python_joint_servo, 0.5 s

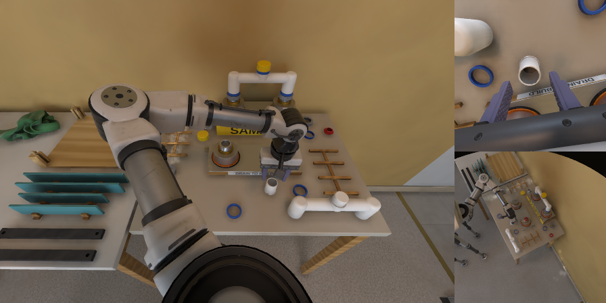R joints -46 105 98 125 -97 -75 -80, 623 -102 885, 1 0 -100, -6 100 0, 56. Torso joints 631. Base. Camera 248 9 1420, 66 8 -75, 11 -99 0
arm.servo_j([-0.807, 1.831, 1.718, 2.181, -1.700, -1.307, -1.396])
arm.gripper.move(0.056)
torso.move(0.631)
base.move(0.000, 0.000, 0.000)

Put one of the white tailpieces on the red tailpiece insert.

arm.servo_j([-0.786, 1.786, 1.781, 2.171, -1.629, -1.281, -1.411])
